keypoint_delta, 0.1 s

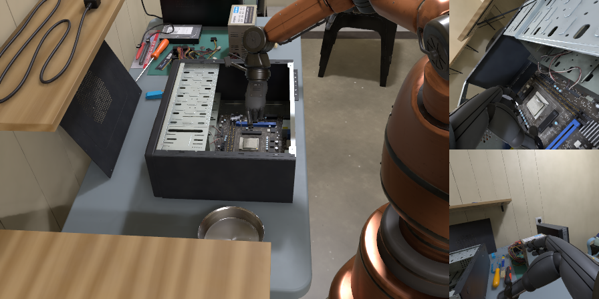R 239 694 1284, -73 44 -52, -64 -17 75, 81, tips 13 -10 103, 18 89 104, 3 90 105, -11 90 102. L 33 828 985, -1 99 13, 9 -13 99, 30, tips 13 -10 93, 13 -68 92, 5 -36 62, -8 -34 55. Camera 907, -3 69 72, 100 5 0

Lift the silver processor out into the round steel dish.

R500500500 L501513487492506481493499489t500497498i500502499m500500499r500500500
